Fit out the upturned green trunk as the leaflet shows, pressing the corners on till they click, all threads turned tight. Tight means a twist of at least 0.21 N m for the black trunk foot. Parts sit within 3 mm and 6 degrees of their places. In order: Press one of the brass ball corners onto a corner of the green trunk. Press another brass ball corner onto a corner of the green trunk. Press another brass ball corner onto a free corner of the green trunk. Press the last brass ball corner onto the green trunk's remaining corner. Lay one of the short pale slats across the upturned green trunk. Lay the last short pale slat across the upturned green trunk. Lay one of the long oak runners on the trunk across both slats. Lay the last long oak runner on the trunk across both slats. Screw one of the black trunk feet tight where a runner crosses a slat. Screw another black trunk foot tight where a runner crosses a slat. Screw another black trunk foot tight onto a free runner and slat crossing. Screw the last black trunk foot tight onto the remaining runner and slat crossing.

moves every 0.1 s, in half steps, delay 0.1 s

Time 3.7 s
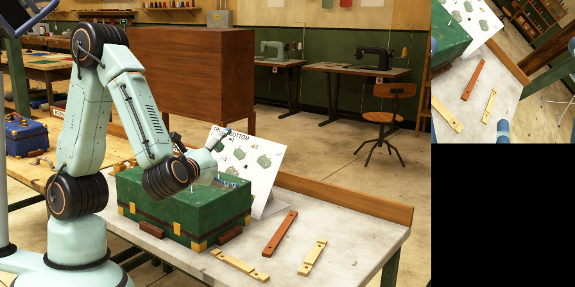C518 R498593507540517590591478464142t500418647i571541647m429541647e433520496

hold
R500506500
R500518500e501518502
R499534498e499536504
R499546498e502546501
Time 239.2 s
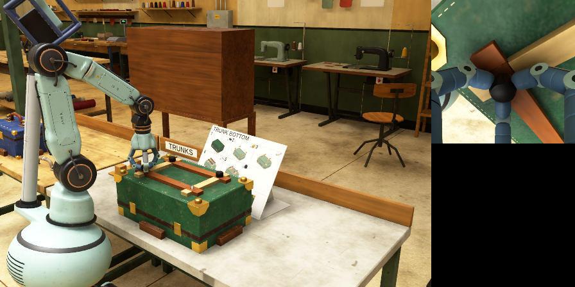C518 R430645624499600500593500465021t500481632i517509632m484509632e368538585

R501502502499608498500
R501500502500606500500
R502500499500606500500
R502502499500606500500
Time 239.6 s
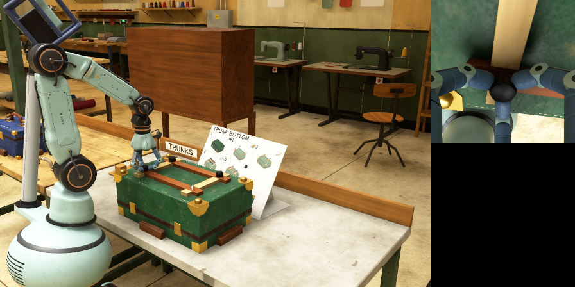C518 R430645624500600500529500404021t500481632i516509632m484509632e368538585

R501502502498608501500
R502502501498608501500
R502502499500608500500
R502500499499600498500
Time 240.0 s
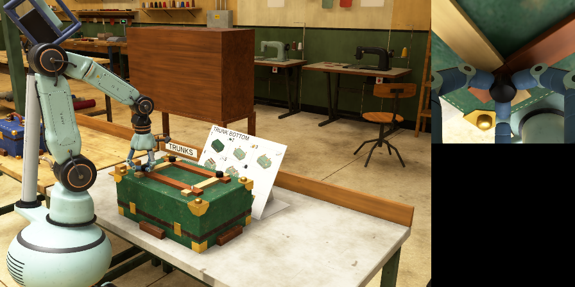C518 R430645624500600501449500414021t500481632i516509632m484509632e368538585

R502500499498560501500
R502502499500520500500
hold
hold
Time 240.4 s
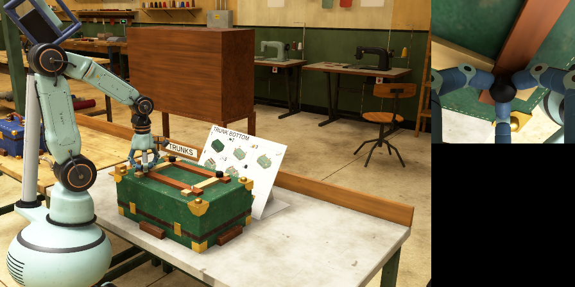C518 R430645624500600501427501431021t500481632i516509632m484509632e368538585

Rt500511494i485491489m516491489
R502500501t500504498i494496497m506497497
R502500501500494500500t500499500i501500500m499500500
R502502501500484500500t500496500i503501500m497501500
R500502500500446500500t500494500i504502500m496502500
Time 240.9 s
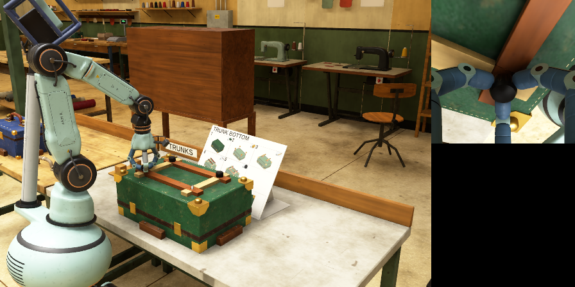C518 R430645624500600500431500428025t500480632i518510632m482510632e368538585

R500502500500408500500t500492500i506503500m494504500
R500500500500396500500t500495500i506503500m495504500
R500500500500392500500i503502500
R500500500501390502500t500500501m499501501
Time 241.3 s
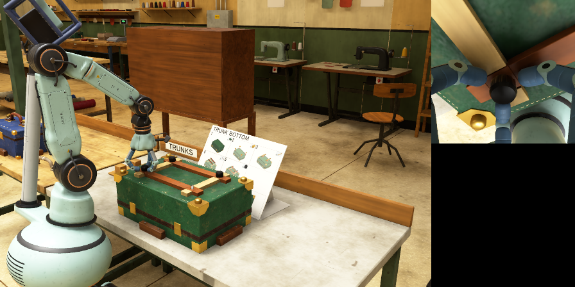C518 R430646624500600500499500400038t500473632i524513632m476514632e368538585

R500500500501390502500i500500501
R500500500500390500500
R500500500500390500500
R500500500500390500500
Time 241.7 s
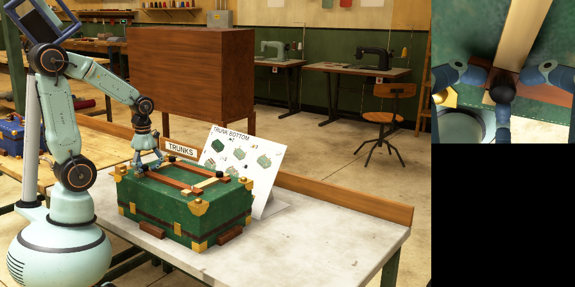C518 R430646624500600500574500432039t500473633i524513633m476514633e369538585

R500500500501390502500
R500500500501390502500
R500500500502392499500
R500500500502390499500
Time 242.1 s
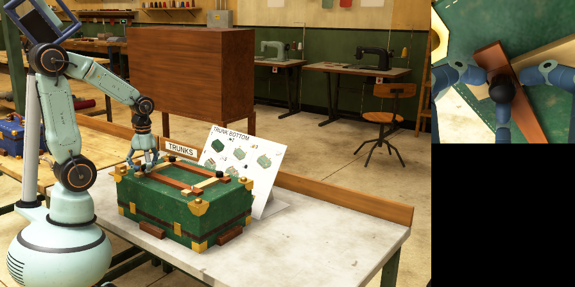C518 R430646624500600500600500499038t500473633i524513633m476514633e369538585

R500500500500392500500
R500500500500392500500
R500500500501392502500
R500502500501392502500
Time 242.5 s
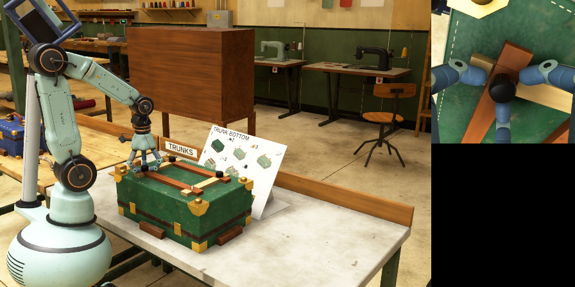C518 R430645624500600500560500580038t500473633i524513633m476514633e368538585

R500502500500392500500
R500500500500392500500
R500500500500390500500
R500500500500390500500
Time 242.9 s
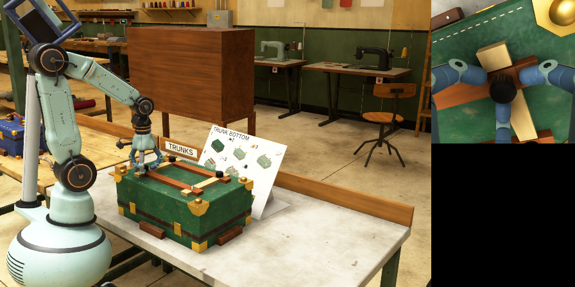C518 R430646624500600500491500600038t500473633i524513633m476514633e369538585

R500500500500392500500
R500500500500392500500
R500500500500392500500
R500500500500390500500
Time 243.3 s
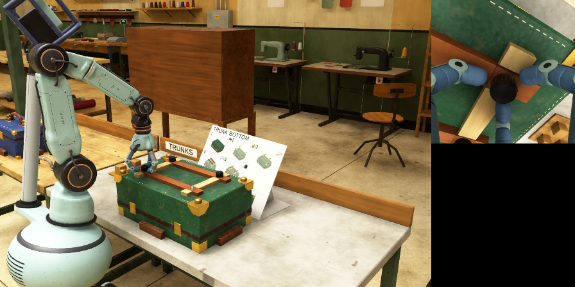C518 R430646624500600500415500552038t500473633i524513633m476514633e369538585

R500500500501390502500
R500500500501392502500
R500500500502400499500
R500500500502436499500
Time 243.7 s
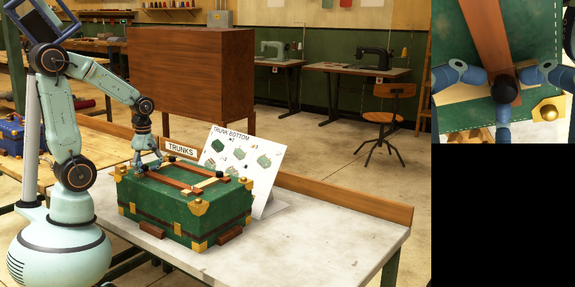C518 R430646625500600500404500474038t500473633i524513633m476514633e369538585

R500500500500478500500
hold
hold
Rt500506500i495498500m506497500
R500500500500502500500t500510500m509495500
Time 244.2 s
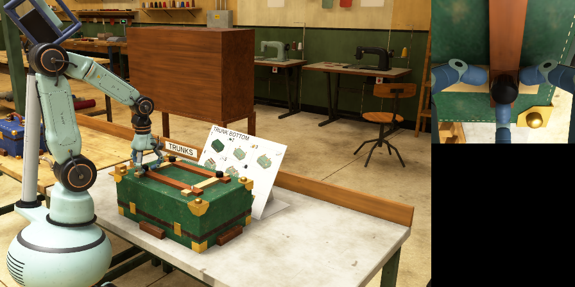C518 R430646625500600500407500464038t500473633i524513633m476514633e369538585

R500500500500506500500t500504500i495497500m505497500
R500500500500516500500t500503499i495497499m505497499
R499500498500552500500t500497499i495497499m501499499
R500500500500590500500t500506496i490494493m511493492
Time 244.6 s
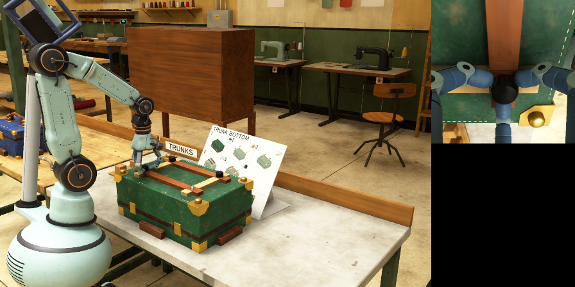C518 R430646624500600500403500475025t500480633i518510633m483510633e368538585

R501500502500604500500t500514490i481489484m521487482
R502500501500608500500t500521484i473485472m529483471
R502498499498608501500i472486473
R500498500498610501500t500519487i473486475m525483475
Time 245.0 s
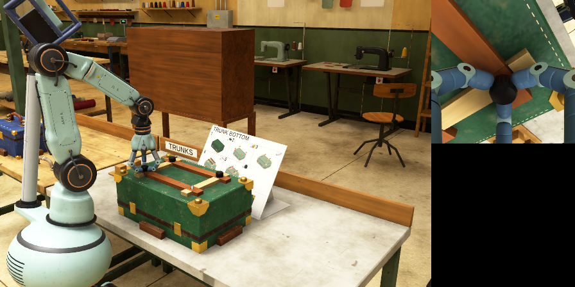C518 R430646624500600500415500552021t500481631i517508631m486510631e369538585

R500498500500608500500t500517488i475487478m524484477
R500498500500610500500t500516489i477488480m522485479
R501498502500610500500t500515490i478489482m521485481
R501498502500610500500t500514491i479490484m520486483
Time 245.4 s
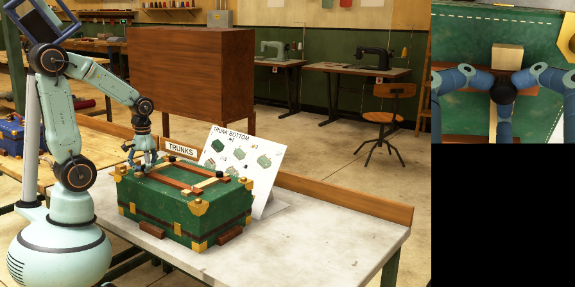C518 R430646624500600499481501598021t500481631i517508631m485510631e369538585

R500498500500612500500t500513491i480491484m519487484
R500498500502608499500t500513492i481491485m519487485
R500498500502610499500m518488485
R500498500500610500500t500512492i481492486
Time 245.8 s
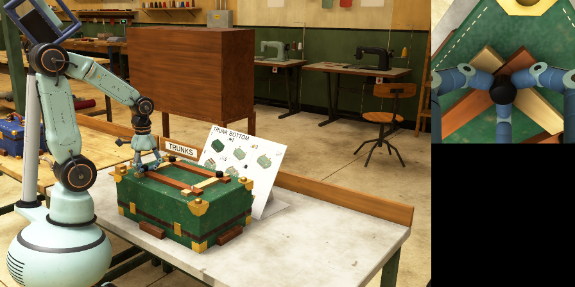C518 R430646624500600500560500580021t500481631i517508632m485510632e369538585

R501498502500610500500
R501498502500610500500
R500498500500608500500
R500498500499610498500
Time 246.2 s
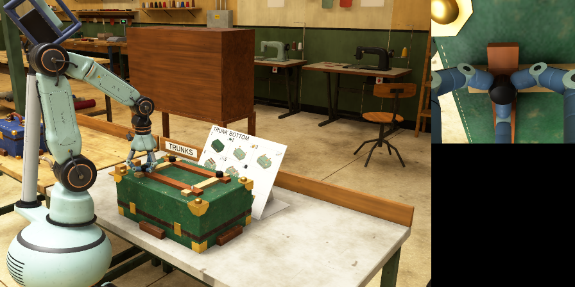C518 R430646624499600500600501508021t500481631i516508631m485509632e369538585

R501498502499608498500
R501498502499608498500
R501498502499610498500
R501498502499608498500
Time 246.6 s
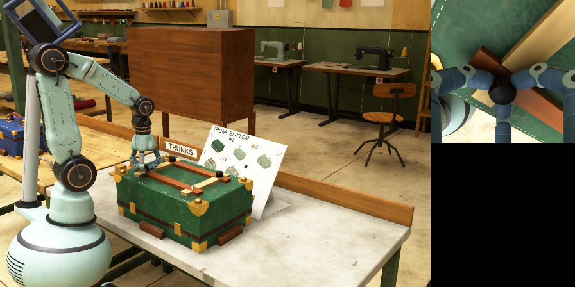C518 R430646624500600500580500440021t500481631i516508631m484509632e369538585

R501498502500610500500
R501498502500610500500
R501498502499610498500
R501498502498608499500
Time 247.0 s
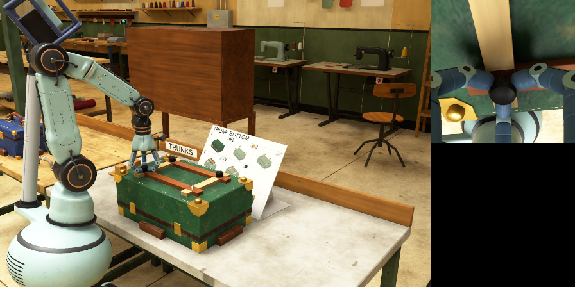C518 R430646624500600501498501400021t500481631i516509631m484509632e368538585

R502498501498608501500
R502498501500602500500
R501498502499562498500
R501498502498520501500
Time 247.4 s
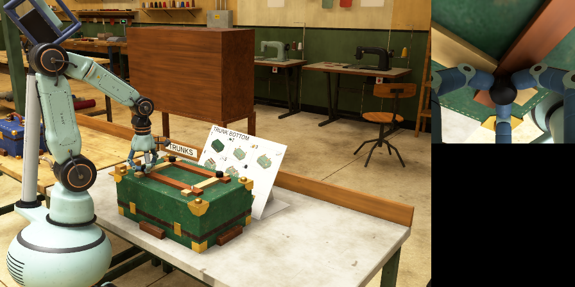C518 R430646624500600501430501429021t500481631i516509631m485510632e368538585

hold
R502498501500500500500
hold
Rt500510494i485493490m515491489
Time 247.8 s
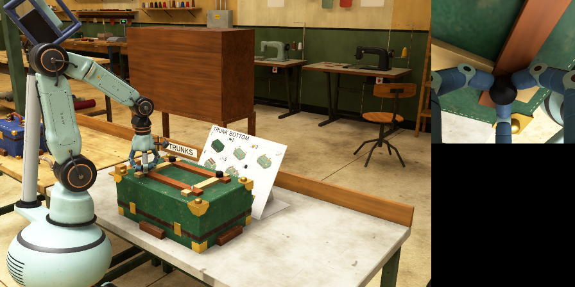C518 R430646624500600500427500432021t500481631i516509631m485510632e369538585

Rt500503498i494497497m506496497
R502498501498496501500t500499500i501500500m499500500
R502498501500492500500t500497500i502501500m498501500
R501498502500484500500t500495500i504502500m497502500
R500498500500448500500t500493501i506504500m493503500
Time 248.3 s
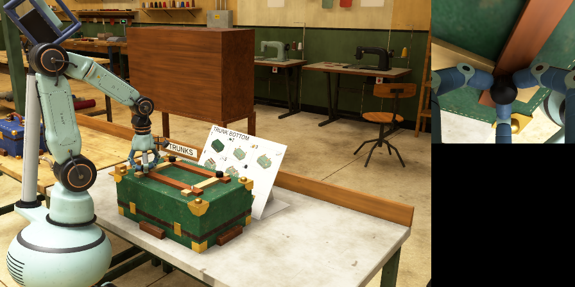C518 R430646624500600500429500429026t500479631i518510632m482511633e369538585

R500500500500410500500t500495501i506504500m493503499
R500500500500392500500t500497501i504503500m496502500
R500500500500390500500i501501500
R500500500501390502500
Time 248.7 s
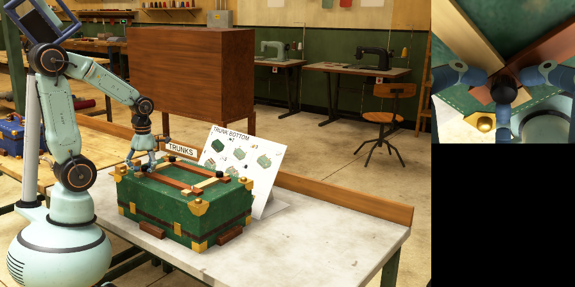C518 R431646625500600500489500401039t500473632i524514632m476514632e369538585

R499500498501392502500
R500500500500390500500
R500500500500392500500
R500500500500392500500
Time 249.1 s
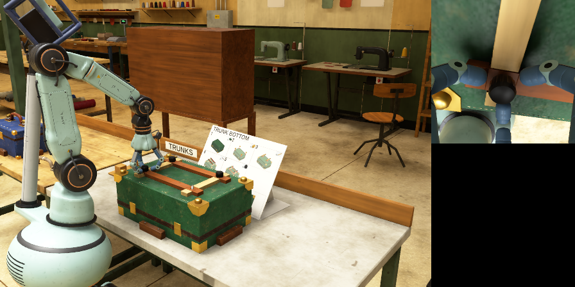C518 R430646625500600500566500425039t500473632i524514632m476514633e369538585

R500500500501392502500
R500500500501390502500
R500500500502392499500
R500500500502392499500
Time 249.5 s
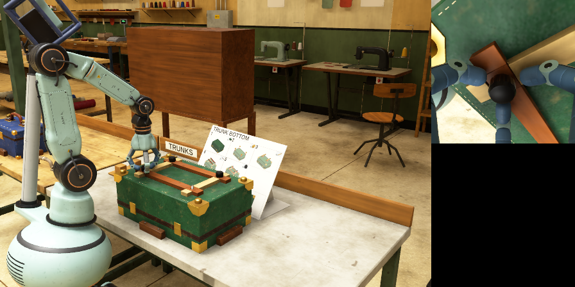C518 R430646625500600500599500489039t500473632i524514632m476514633e369538585

R500500500500390500500
R500500500500390500500
R500500500501392502500
R500500500501390502500
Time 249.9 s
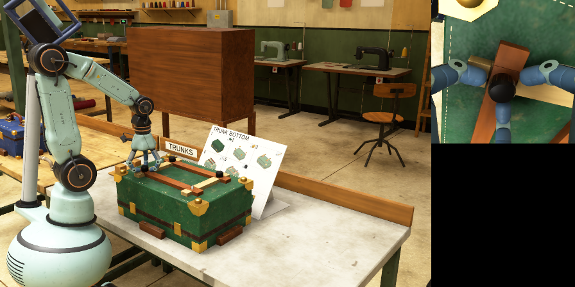C518 R430646624500600500568500573039t500473632i524514632m476514633e368538585

R500500500500390500500
R500500500500392500500
R500500500500392500500
R500500500500392500500
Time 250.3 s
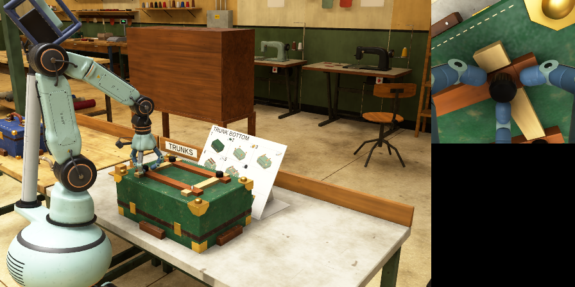C518 R430646624500600500491500600039t500473632i524514632m476514633e369538585

R500500500500390500500
R500500500500388500500
R500500500500390500500
R500500500500390500500
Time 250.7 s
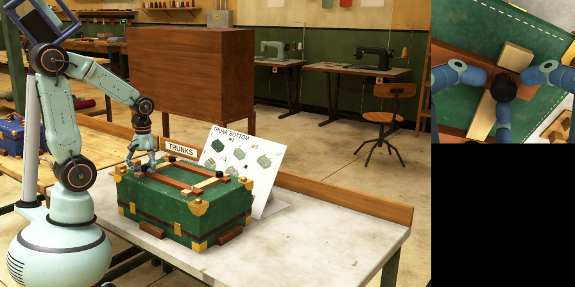C518 R430646625500600500427500568039t500473632i524514632m476514633e369538585

R500500500502390501500
R500500500501392502500
R500500500500400500500
R500500500502438499500
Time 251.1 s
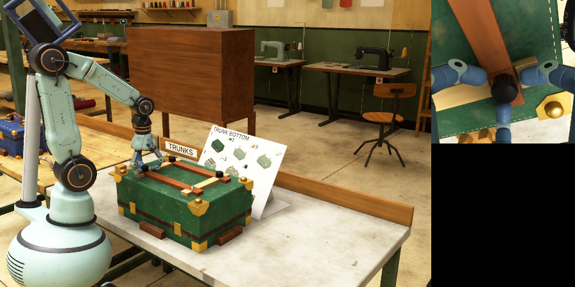C518 R430646625500600500402500482039t500473632i524514632m476514633e369538585

hold
hold
hold
Rt500506500i491495500m509494500
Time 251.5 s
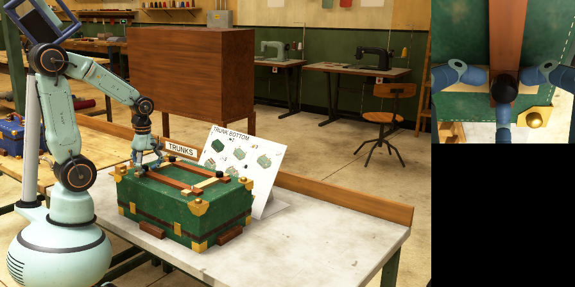C518 R430646625500600500407500464039t500473632i524514632m476514633e368538585

R500500500500502500500
R500500500500506500500i496498500m505497500
R500500500500514500500t500503501
R500500500498552501500t500502500
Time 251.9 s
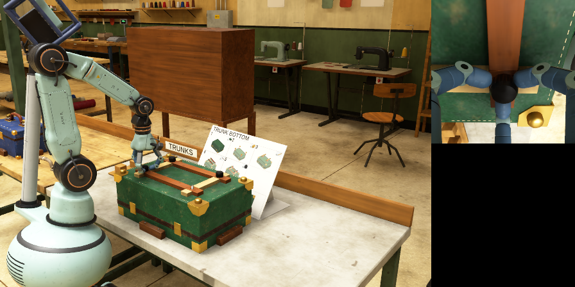C518 R430646624500600500405500469026t500479632i519511633m482510633e368538585

R500500500498590501500t500503500
R500500500499604498500t500500499i499499500m502499499
R500500500499608498500t500509494i486492491m514491490
R500502500500610500500t500517488i476486480m524486479
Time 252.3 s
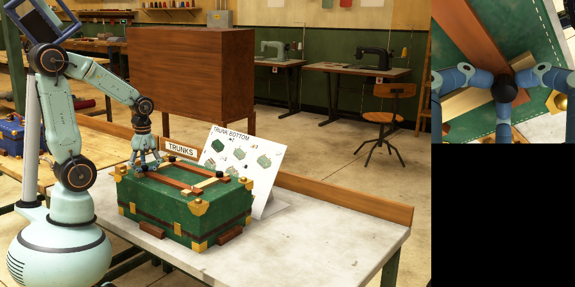C518 R430646624500600500405500533025t500480632i519510633m483511633e368538585

R500500500500610500500t500522483i471484471m528483471
R500500500500610500500t500520485i473485474m527484474
R502500501500610500500t500519486i475485476m526485475
R502500501500610500500t500518487i477485478m526486477
